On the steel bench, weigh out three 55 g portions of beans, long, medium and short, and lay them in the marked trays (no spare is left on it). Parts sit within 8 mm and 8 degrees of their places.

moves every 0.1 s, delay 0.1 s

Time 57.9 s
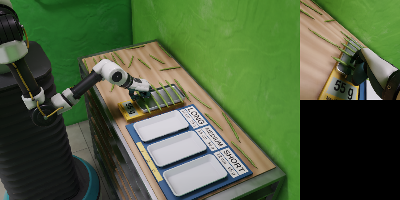C540 R492725522509599504591490540009t518530606i518564608m507544573r490540565l478539559e397706480

R500472500m500500501
R499477501
R499488501
hold
hold
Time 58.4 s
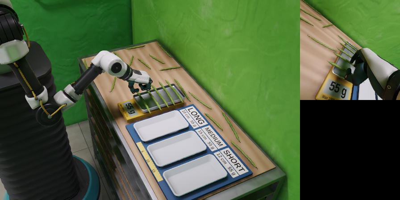C540 R492716522509599504591490540009t518530606i518564608m507543574r490540566l478539559e401705480

Rt500499501i500501502m500500501
Rt500494508i499509510m499500509
Rt501479517i501524517m498514535
Rt500466516i504535513m499537547
Rt498469508i504527504m501558537
R499498501t497479500i505512500m502543516
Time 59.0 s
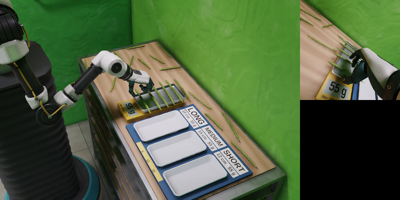C540 R492716522509599504591490540065t518503625i519597626m505567618r490540566l478539559e401705480

Rt498490498i504505498m501525501
Rm500511500
Rm500507500
Ri500501500
R504499503t500509501i500486501m500490499
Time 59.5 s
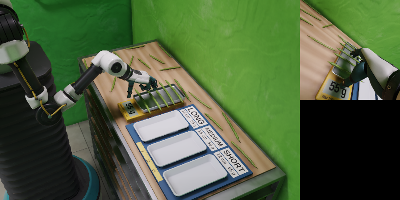C540 R492716522509599504591490540096t515488623i524606624m506606626r490540566l478539559e401705480

R516498507500499501500t500511501i500483501m500488499
R526497510499499502500t500515501m500489500
R530497512499500502500t499512500i500488500m500487500
R531498513499500502500t500513500i500487500m500488500
R530497512499499502500t500513500i500487500m500488500
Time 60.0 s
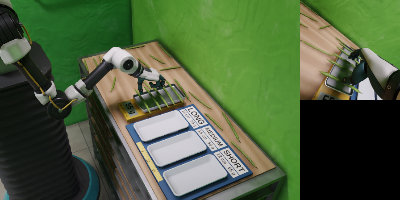C540 R504715526506600503591493541066t515505624i524585625m506588625r490540566l478539559e410703486

R530497512499499502500t500512500i500488500m500488500
R530497512499500502500t500510500i500489500m500488500
R530497512499500501500t500509500i500493500m500488500
R530498512498499501500t500510500i500495500m500495500
R527501511t500503500i500497500m500495500
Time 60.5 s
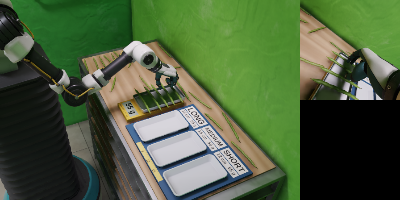C540 R521715533502600501591498542031t515522625i524568625m506569625r490540566l478539559e425694496

R520506508499500501500t500504500m500496500
R511508505m500498500
R503504502500500500500m500499500
Rt500503499i500498500m500498500
Rt500501500i500500501m500499500
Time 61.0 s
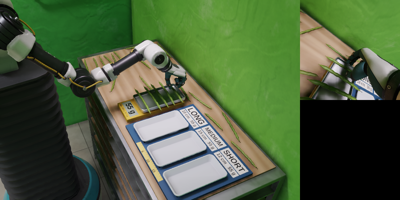C540 R529718536500600500590500543022t515528624i524565625m506565625r490540566l478539559e433688502

R499498500i500501500
R499500500i500501500
R500506500500501500500
R499511499500502500500
R499510500
